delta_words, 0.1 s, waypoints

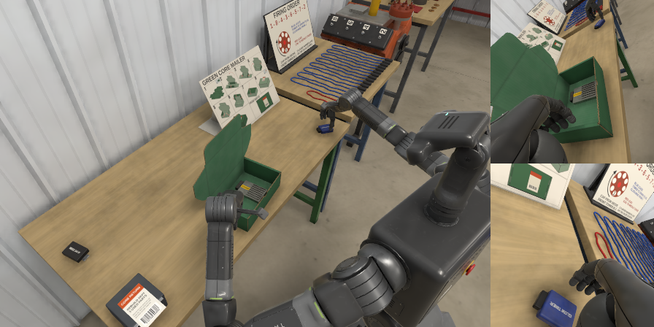R 375 946 1211, -1 100 1, -27 -2 96, 66, tips 15 7 125, 21 87 125, 4 87 125, -12 88 122, -28 90 109. L -30 844 610, 1 100 8, -13 8 -99, 62, tips 15 -8 124, 21 -85 125, 4 -85 125, -12 -86 122, -27 -88 109. Base. Camera 1796, 0 71 71, 100 0 0

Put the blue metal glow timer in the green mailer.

R down 35 near 1 cw 1t500500500i500501500m500500500r500500500l500500500 L right 0 tipaway 0 open 1t500500500i499500501m500500501r500500500l500500500 B500501499
